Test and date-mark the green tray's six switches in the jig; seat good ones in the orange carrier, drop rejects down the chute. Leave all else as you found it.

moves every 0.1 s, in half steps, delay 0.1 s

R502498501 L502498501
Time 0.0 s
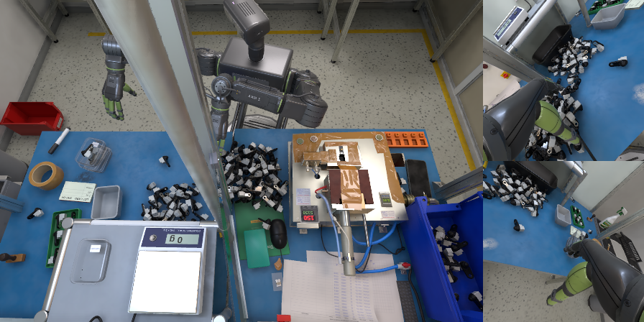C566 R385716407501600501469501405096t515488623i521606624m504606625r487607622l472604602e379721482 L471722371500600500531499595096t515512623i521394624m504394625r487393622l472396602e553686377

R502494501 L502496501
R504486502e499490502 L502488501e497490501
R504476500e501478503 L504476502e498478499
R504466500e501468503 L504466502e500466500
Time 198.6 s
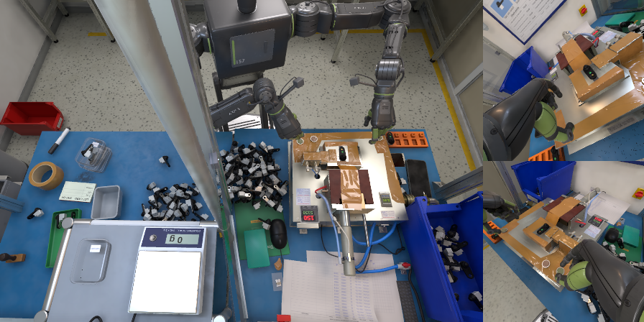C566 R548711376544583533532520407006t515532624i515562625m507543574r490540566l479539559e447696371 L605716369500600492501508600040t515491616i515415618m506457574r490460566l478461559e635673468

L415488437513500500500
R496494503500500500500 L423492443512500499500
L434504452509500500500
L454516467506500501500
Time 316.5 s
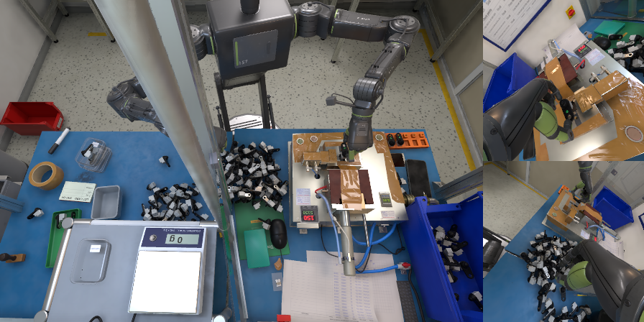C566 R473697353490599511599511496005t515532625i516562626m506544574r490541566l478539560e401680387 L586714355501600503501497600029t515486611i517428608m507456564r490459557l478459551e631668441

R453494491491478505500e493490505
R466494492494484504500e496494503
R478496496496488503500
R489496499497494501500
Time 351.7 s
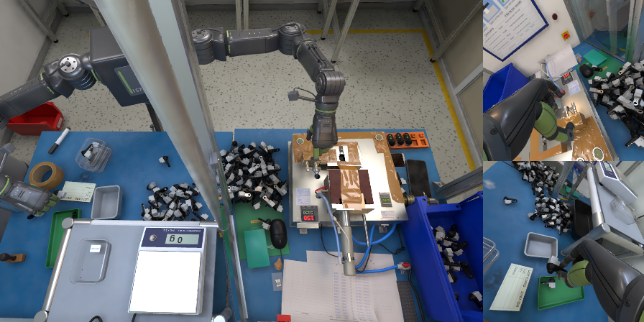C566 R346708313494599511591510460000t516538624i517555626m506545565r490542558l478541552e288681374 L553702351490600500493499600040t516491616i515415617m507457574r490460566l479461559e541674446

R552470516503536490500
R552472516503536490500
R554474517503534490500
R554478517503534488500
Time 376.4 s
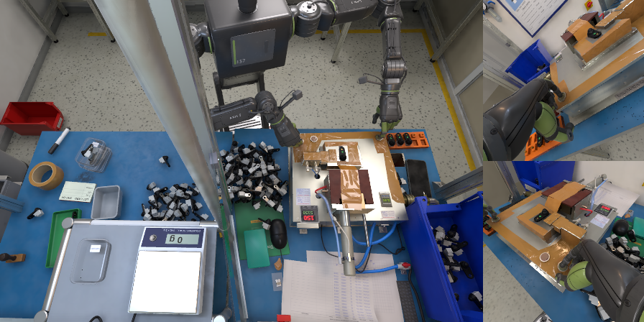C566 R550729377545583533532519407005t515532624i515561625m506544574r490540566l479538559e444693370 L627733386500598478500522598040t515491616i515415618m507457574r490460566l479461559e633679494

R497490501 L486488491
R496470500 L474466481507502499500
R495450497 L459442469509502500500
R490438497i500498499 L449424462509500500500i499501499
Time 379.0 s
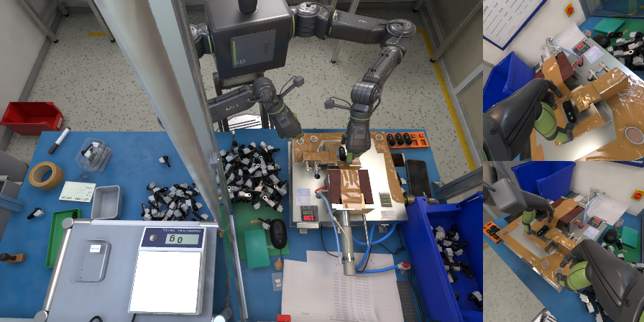C566 R548711375544583533532520407005t515532624i515562625m506544574r490540566l479538559e444682369 L586718355501600503501497600040t515491616i515415618m507457574r490460566l479461559e629671442

R478458496495492502500 L500518504
R457462488490482502500 L500520504
R437474483486472502500 L498518504
R427484480486468502500
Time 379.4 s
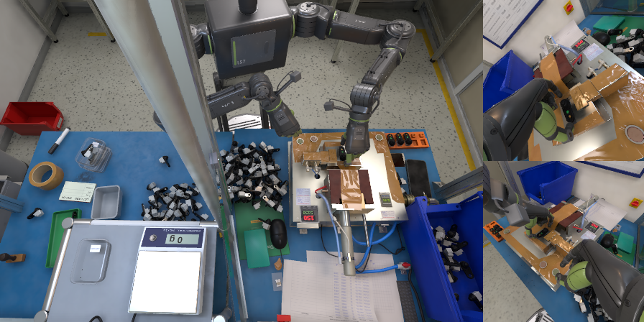C566 R541704373539586533541516410005t515532624i515562625m506544574r490540566l479538559e435679370 L586722355500600502501498600040t515491616i515415617m507457574r490460566l479461559e630673442

R426490479486466502500 L496506503
R426490479485466504500e430498521
R427490480485466504500 Li501499501
R427490480485466504500 L498506504
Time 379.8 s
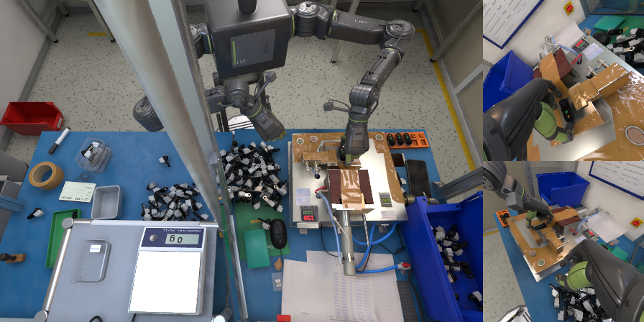C566 R527702370531590532560508420005t515532624i515562625m506544574r490540566l479538559e423680374 L586722355501600502501498600040t515491616i514416617m507457574r490460566l479461559e630673442

R426492479485466504500
R426492479483466503500
R427490480483466503500 Li501499501
R427490480484466506500
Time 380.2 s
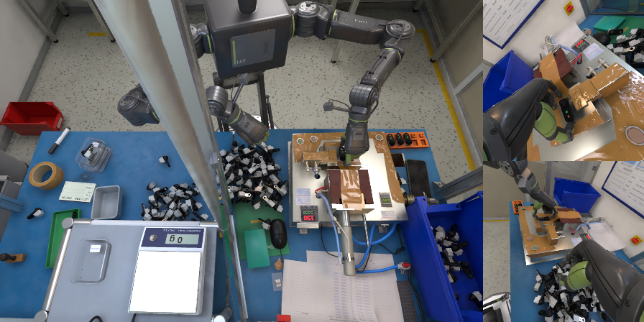C566 R510701365521594528578501437005t515532624i515562625m506544574r490540566l479538559e410681380 L586722355501600501501499600040t515491616i515416617m507457574r490460566l479461559e630673442

R427492480484466506500 Li501498501
R427492480485466504500 Li501498501
R426490482485466504500
R428490483485466504500
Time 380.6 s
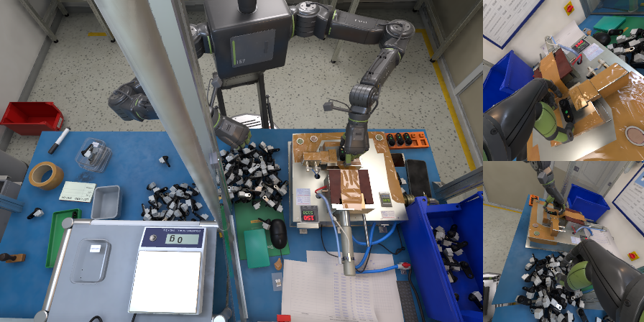C566 R494699360512597521591497459005t515532624i515562625m506544574r490540566l479538559e401682386 L586722355501600501501499600040t515491616i515415617m507457574r490460566l479461559e630673442

R427492480484466506500e474494521
R427492480484466506500
R428490483485466504500
R428492483485468504500
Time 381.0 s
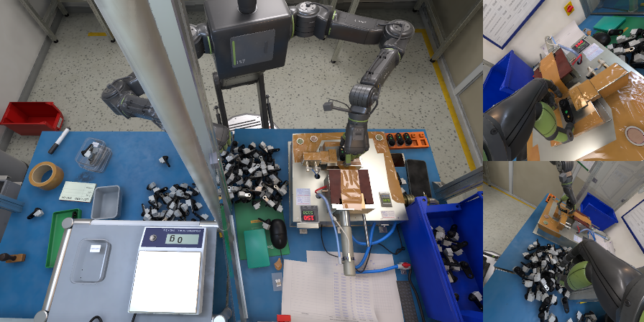C566 R476697355505599510599497487005t515532624i515562625m506544574r490540566l479538559e394681392 L586722355501600501501499600040t515491616i515415617m507457574r490460566l479461559e630673443

R431492482485468504500 Li501499501
R443492485488472503500
R454494489489478504500
R466496492492484503500
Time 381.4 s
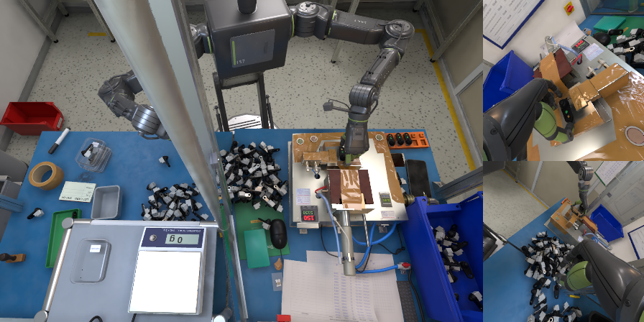C566 R462696351502600501600498509005t515532624i515562625m506544574r490540566l479538559e392681394 L586722355501600501501499600040t515491616i515415617m507457574r490460566l479461559e630673443

R476496495495490502500 Li501498501
R487498498
R497498501499498502500
hold
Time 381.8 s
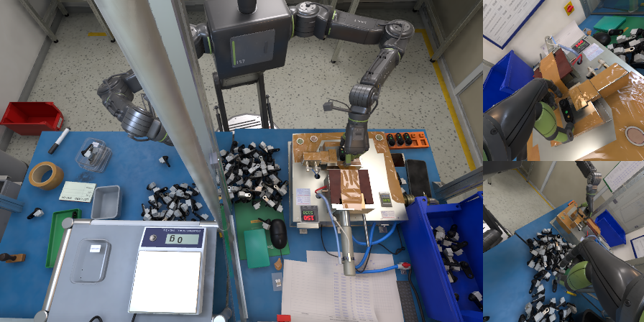C566 R457695350501600498599500516005t515532624i515562625m506544574r490540566l479538559e391681395 L586722355501600501501499600040t515491616i515415617m507457574r490460566l479461559e630673442

hold
hold
hold
R502498501
hold
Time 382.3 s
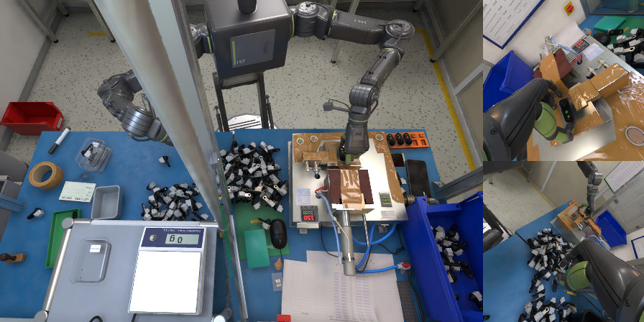C566 R458695350500600498599500516005t515532624i515562625m506544574r490540566l479538559e392681394 L586722355501600501501499600040t515491616i515415618m507457574r490460566l479461559e630673442

R502498501
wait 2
Lt500497497i500504493
Lt501495493
Lt501495493i500505493
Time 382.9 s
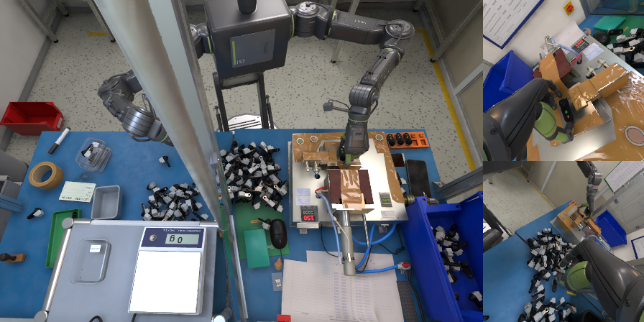C566 R458695350500600498599500516005t515532624i515562625m506544574r490540566l479538559e392681394 L586722355501600502501498600038t515490615i515417614m507457574r490460566l479461559e630673442

Lt501498497i501505495
Lt500502503i501505497
Li501504498
L500498500t500498500i500499500
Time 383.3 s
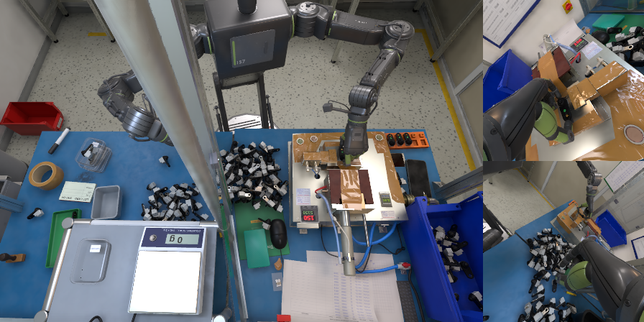C566 R458695350500600498599500516005t515532624i515562625m506544574r490540566l479538559e392681394 L586723355501600503501497600034t516489612i516423608m507457574r490460566l479461559e630673442

Lt500493498i500502500m500500499r500500499l500500499
Lt500490497i500504499m500500497r500500497l500500498
Lt500491498i501507498l501500497
Li501508498m500500497r500500497
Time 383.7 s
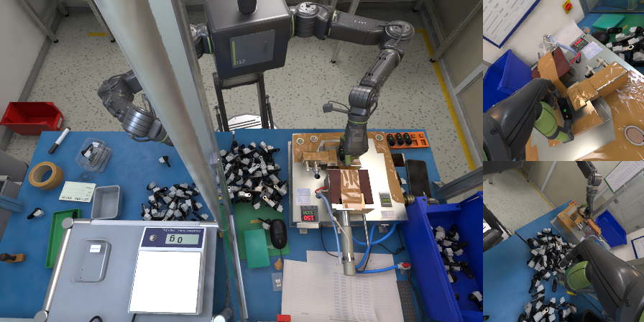C566 R458695350500600498599500516005t515532624i515562625m506544574r490540566l479538559e392681394 L586723355501600503501497600031t515486611i516422608m507457571r490460564l479461557e629673442

Lt500493499m500500497r500500497l501499497
L500502504t500496500i501505499m500500497r500500497
Lm500500497r500500497l500500498
L501506503i501505498m500500497r500500497l500500498
